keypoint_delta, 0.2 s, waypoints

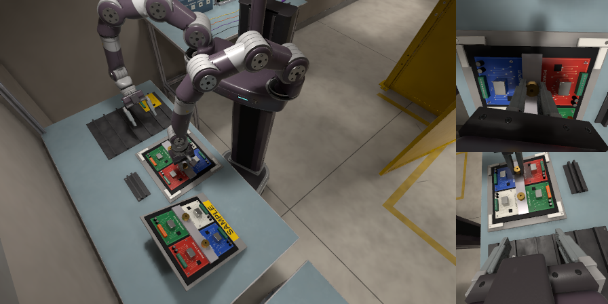R -380 870 782, 40 78 -49, -78 0 -63, 94. L -180 950 573, 0 100 0, -87 0 -49, 25. Base. Camera 1835, 1 83 56, 100 -1 0

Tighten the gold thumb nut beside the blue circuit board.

R500500500 L499500500505499522497499478 B500500500
